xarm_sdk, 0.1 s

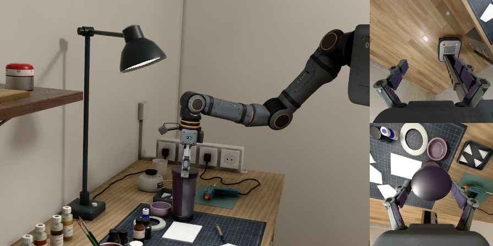R 534 -384 169, 5 -3 -100, -50 -87 0, 90. L 402 337 485, 0 0 -100, 0 -100 0, 106. Camera 1303 909 612, -50 -85 -19, -87 50 6
right.set_servo_cartesian([534.0, -384.0, 169.1, -180.0, -3.1, -29.9])
right.set_gripper_position(725)
left.set_servo_cartesian([401.8, 337.1, 484.7, -180.0, 0.1, 0.0])
left.set_gripper_position(850)

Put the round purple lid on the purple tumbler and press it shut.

right.set_servo_cartesian([533.2, -383.0, 166.0, -180.1, -0.1, -29.9])
right.set_gripper_position(650)
left.set_servo_cartesian([401.7, 337.2, 484.7, -180.0, 0.0, 0.0])
